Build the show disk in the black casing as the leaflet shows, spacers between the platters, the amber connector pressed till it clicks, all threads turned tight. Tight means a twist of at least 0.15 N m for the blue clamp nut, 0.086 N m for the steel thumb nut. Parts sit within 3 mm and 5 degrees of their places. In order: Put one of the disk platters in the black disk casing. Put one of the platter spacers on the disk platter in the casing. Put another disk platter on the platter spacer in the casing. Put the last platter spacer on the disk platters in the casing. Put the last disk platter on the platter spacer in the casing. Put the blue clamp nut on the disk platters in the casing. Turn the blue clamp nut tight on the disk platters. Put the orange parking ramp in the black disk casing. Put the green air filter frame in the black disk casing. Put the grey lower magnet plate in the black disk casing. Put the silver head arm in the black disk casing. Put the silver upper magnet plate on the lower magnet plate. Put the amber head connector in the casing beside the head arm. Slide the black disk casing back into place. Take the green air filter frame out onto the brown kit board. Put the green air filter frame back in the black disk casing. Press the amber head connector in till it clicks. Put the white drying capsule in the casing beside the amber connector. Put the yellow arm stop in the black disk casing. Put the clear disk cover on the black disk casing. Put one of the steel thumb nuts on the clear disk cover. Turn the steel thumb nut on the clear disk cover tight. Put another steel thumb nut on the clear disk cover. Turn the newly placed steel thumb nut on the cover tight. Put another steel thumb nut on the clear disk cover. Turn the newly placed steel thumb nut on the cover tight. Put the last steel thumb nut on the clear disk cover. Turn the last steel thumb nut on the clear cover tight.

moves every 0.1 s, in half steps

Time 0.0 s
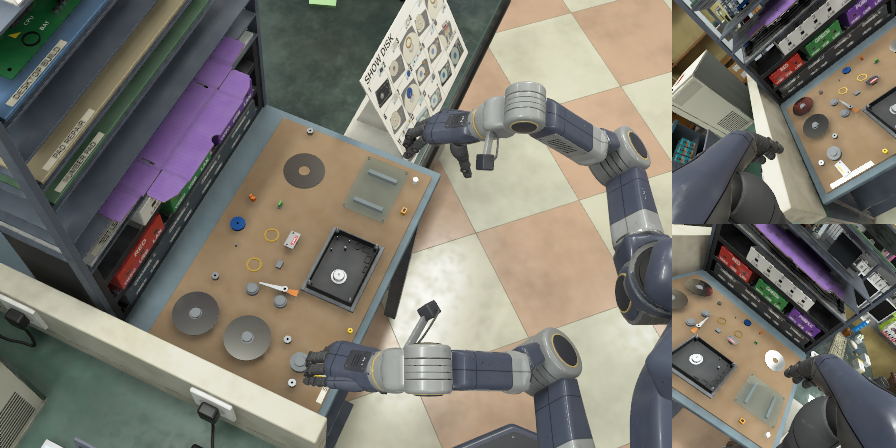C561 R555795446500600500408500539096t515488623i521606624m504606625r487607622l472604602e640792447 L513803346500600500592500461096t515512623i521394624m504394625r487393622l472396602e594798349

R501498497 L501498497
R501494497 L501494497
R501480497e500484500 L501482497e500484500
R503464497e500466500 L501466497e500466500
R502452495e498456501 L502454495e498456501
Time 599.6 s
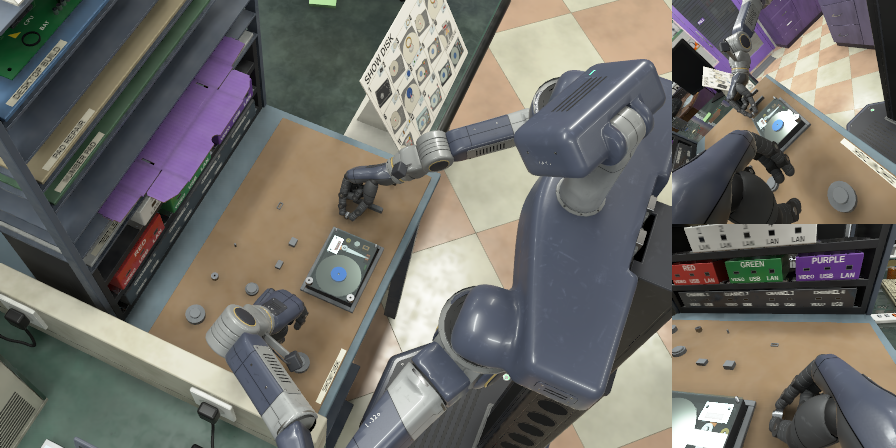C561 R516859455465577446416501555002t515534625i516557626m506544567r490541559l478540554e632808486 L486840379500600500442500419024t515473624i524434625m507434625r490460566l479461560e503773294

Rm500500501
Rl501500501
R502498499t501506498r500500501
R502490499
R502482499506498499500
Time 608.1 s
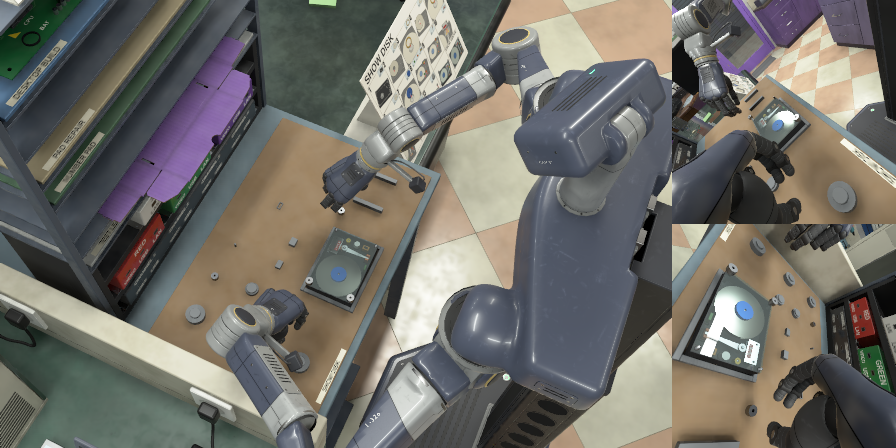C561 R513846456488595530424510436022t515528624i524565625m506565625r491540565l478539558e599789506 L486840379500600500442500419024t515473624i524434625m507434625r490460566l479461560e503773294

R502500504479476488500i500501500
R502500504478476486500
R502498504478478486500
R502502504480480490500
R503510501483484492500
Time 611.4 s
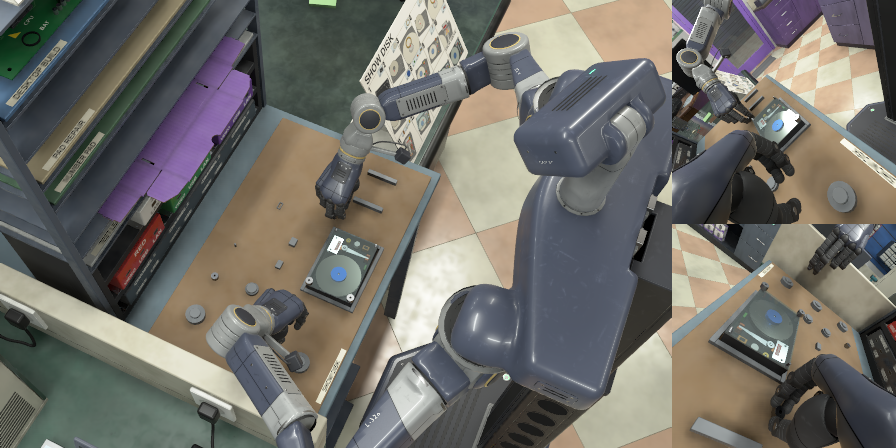C561 R513860457500600500448500415009t515533625i524556626m506558626r491540566l478539560e595792504 L486840379500600500442500419024t515473624i524434625m507434625r490460566l479461560e503773294

Rt500507498i499499499m500497498r500500497l501500497
Rt500506498i499501499m500497499r500500497
Ri499498500m500497499r500500497l500500497
Ri500497499r500501498l500501498
Rr500501498
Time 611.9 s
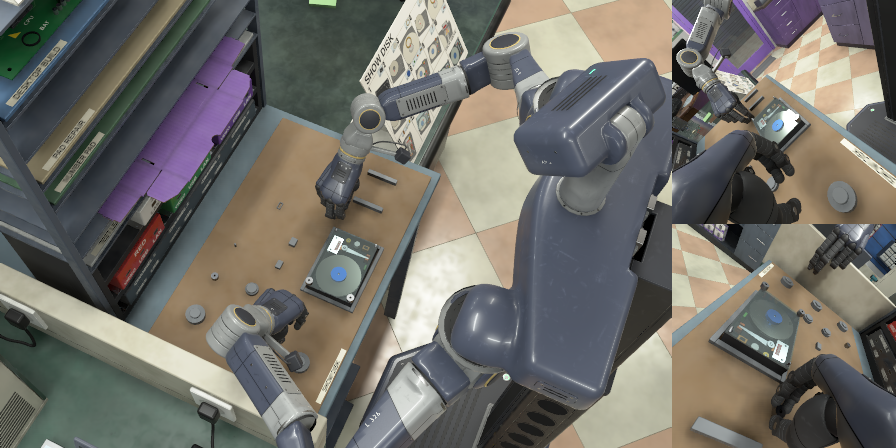C561 R513860457500600500448500415007t516535624i524557625m507558625r490540562l479540556e595792504 L486840379500600500442500419024t515473624i524434625m507434625r490460566l479461560e503773294

hold
R502498499
R502490499
R502482499t500506499r499501499l500500499
R502470499e498482510
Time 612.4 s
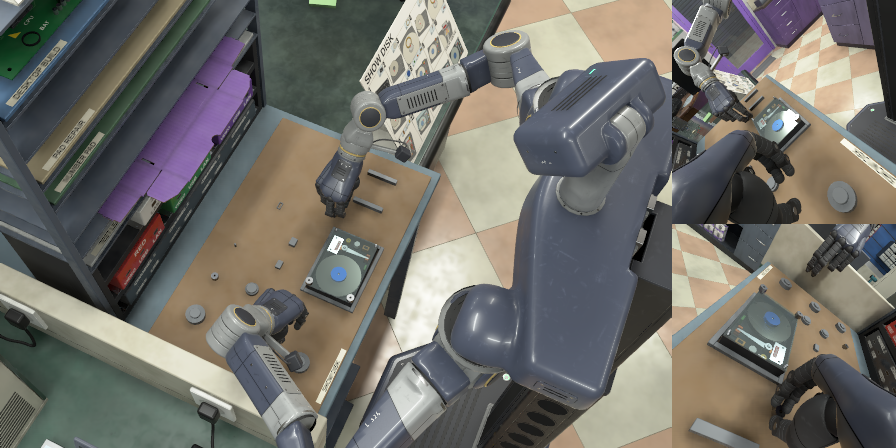C561 R513857457500600500448500415007t516535624i524557625m507557625r490541561l479540555e595791505 L486840379500600500442500419024t515473624i524434625m507434625r490460566l479461560e503773294

R502458499500496500500r500501499e494476511
R501450493500480500500m499496499r500500499e477474508
R499450483500460500500e460476503
R496468478500444500500r500500499e440486495
R496490473499434498500t500506498m500496498l500501499e424494484
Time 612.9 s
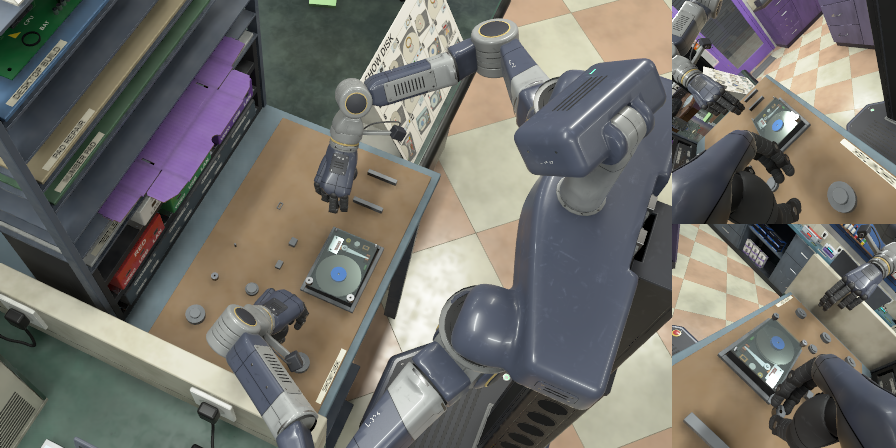C561 R512847454500600500473500404007t516535625i524557625m506557626r490541560l478540555e587785506 L486840379500600500442500419024t515473624i524434625m507434625r490460566l479461560e503773294

R496498471499428498500e417494477
R496498473500428500500e417490472
R498500472500428500500e419488467
R498500472500428500500e421488462
R496500473500432500500e423488456
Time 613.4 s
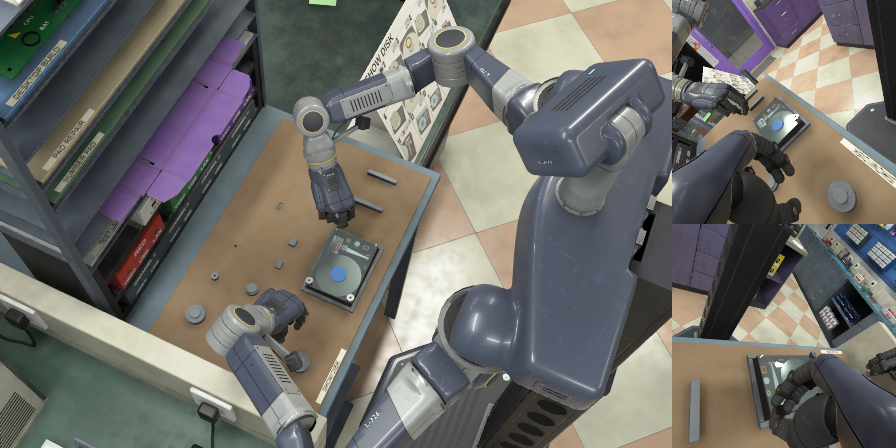C561 R511847446500600500546500411006t516536624i524557625m506557626r490541560l478541554e565782498 L486840379500600500442500419024t515473624i524434625m507434625r490460566l479461560e503773294

R497502475500438500500e432486457
R499508483501454502500
R500514491501472502500
R503512497500488500500
hold
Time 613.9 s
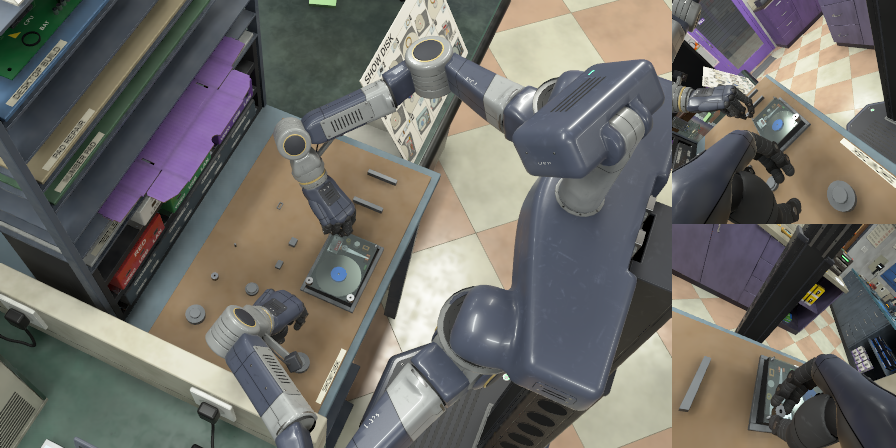C561 R510849442500600500571500430006t516536624i524557625m506557626r490541560l478541554e554781491 L486840379500600500442500419024t515473624i524434625m507434625r490460566l479461560e503773294

R504500500500500500500
R503498501
hold
R502500504496500502500
R500504504492500502500
R500506504492500502500
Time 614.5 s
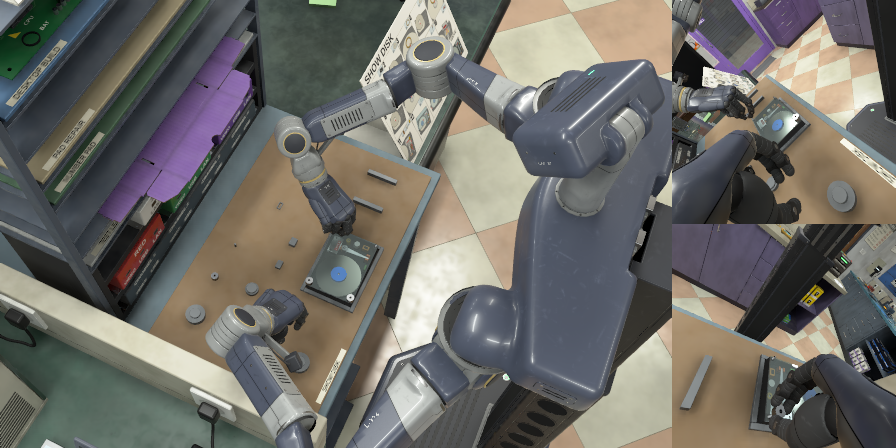C561 R510850443499600497571498430006t516536624i524557625m506557626r490541560l478541554e555782491 L486840379500600500442500419024t515473624i524434625m507434625r490460566l479461560e503773294

R502506504
hold
hold
R502502499
R502504499
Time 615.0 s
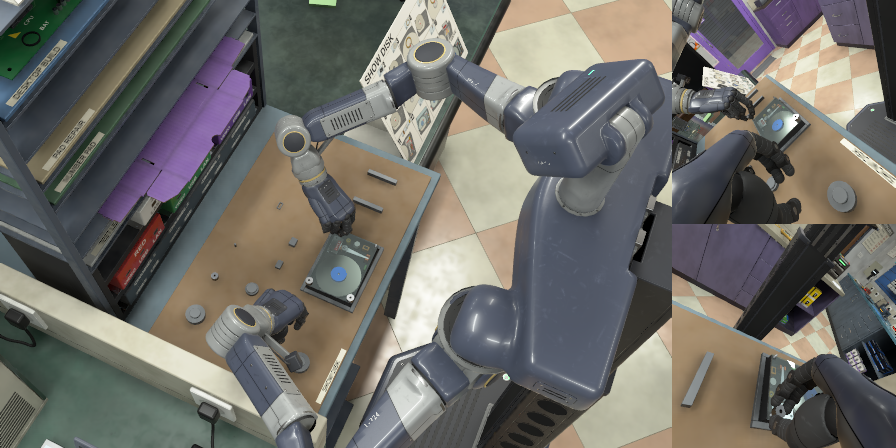C561 R509851443499600495571497430006t516536624i524557625m506557626r490541560l478541554e555783491 L486840379500600500442500419024t515473624i524434625m507434625r490460566l479461560e503773294

R503506501
R504506500
R504506500
R503506501
Rt499506498r500501499
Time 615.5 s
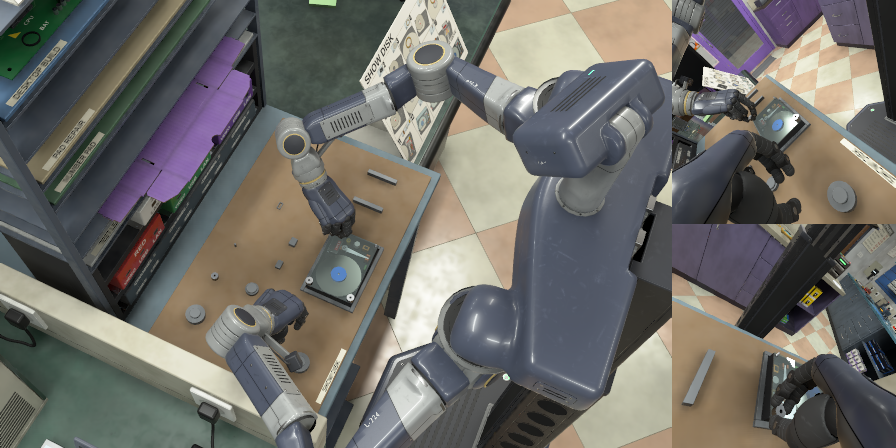C561 R509853443499600495571497430006t516536624i524557625m506557625r490541560l478541554e555784490 L486840379500600500442500419024t515473624i524434625m507434625r490460566l479461560e503773294

hold
hold
R503500501500512500500t499509498i499496499m500495498l501500499
R503500501499528498500t499511497i499495499m500494497r500500498
R503500501499548498500l500501498e535510523
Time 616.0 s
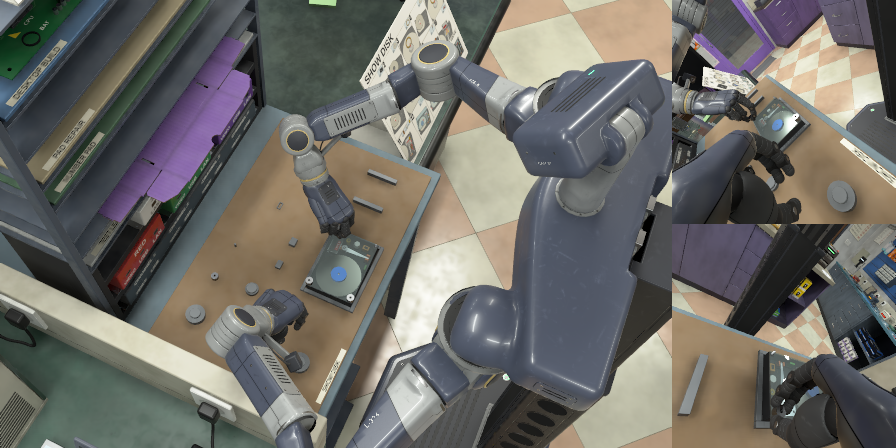C561 R509853443499600495564497423006t515536624i524556625m506557625r490542558l479541553e558785492 L486840379500600500442500419024t515473624i524434625m507434625r490460566l479461560e503773294

R501500502499566498500t500511496r500501498
R501500502498582496500i498495498e572522537
R501500502498594496500
R501500502498598496500e590518533
R501500502498594496500
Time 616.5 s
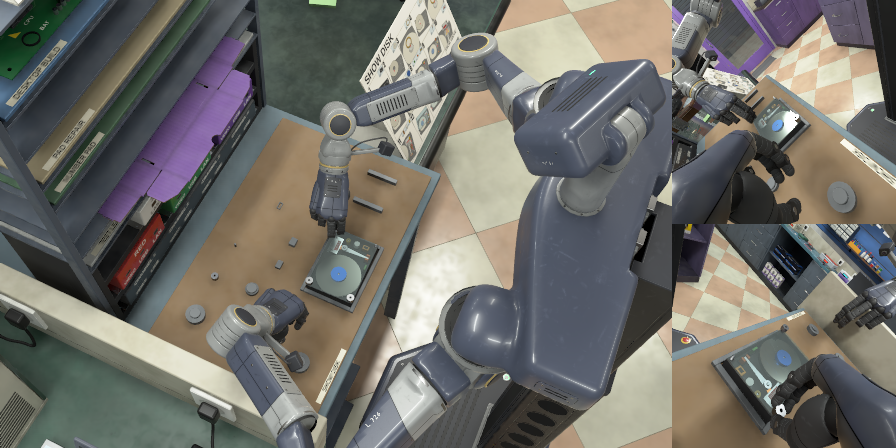C561 R510853443499600495482495402005t515537624i524557626m506558625r490543557l478542552e578790501 L486840379500600500442500419024t515473624i524434625m507434625r490460566l479461560e503773294

R499500503498586496500e566500520
R499500503500582496500
R499502503500578496500
R499502503499572498500e537506503
R500500504499568498500e538538487
